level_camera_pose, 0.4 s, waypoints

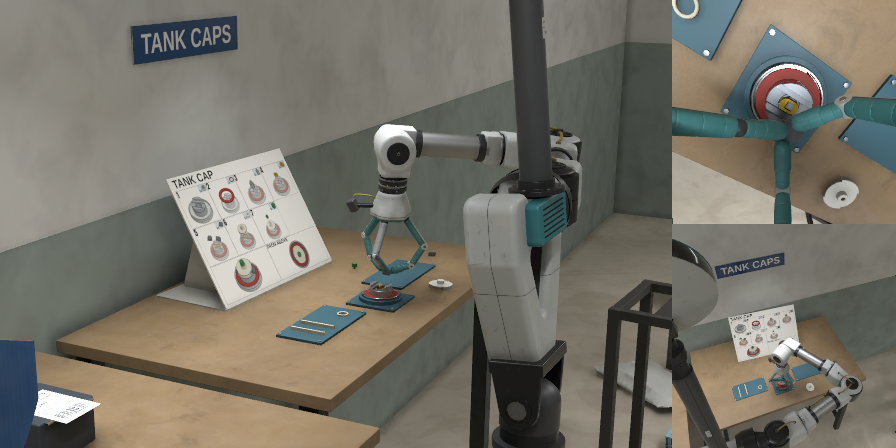R 106 686 2141, -5 100 6, 40 -4 91, 9, tips 0 -3 166, 13 6 167, -13 6 167. Base. Camera 731, 0 25 97, 100 0 0
R527671785495600506540496591009t500500500i500500500m500500500 B500500500

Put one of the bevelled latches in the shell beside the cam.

R525675789500600500545500589000t500499500i496499498m504499498
